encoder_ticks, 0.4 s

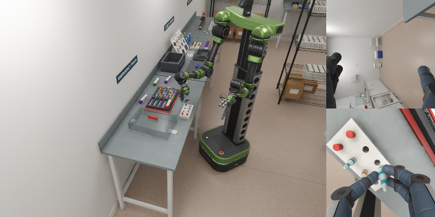R joints -11 15 91 41 -102 101, 536 -57 102, 0 0 -100, 19 -98 0, 5, tips 0 -10 145, 12 12 146, -12 11 147. L joints 25 0 135 -1 -104 -2, 528 431 317, 86 40 -33, -31 -11 -94, 126, tips 0 75 145, 12 -74 147, -12 -74 147. Torso joints 736. Base. Camera 1481 1421 1364, -35 -71 -61, -89 45 -2
1919,2224,3081,2515,887,3193,5,0,-10,145,12,12,146,-12,11,147,2333,2043,3587,2037,867,2029,126,0,75,145,12,-74,147,-12,-74,147,736,0,0,2048

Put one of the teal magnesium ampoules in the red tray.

2071,2238,3111,2528,831,3196,0,0,-2,142,12,6,144,-12,3,144,2333,2044,3587,2037,867,2029,126,0,75,145,12,-74,147,-12,-74,147,736,0,0,2048
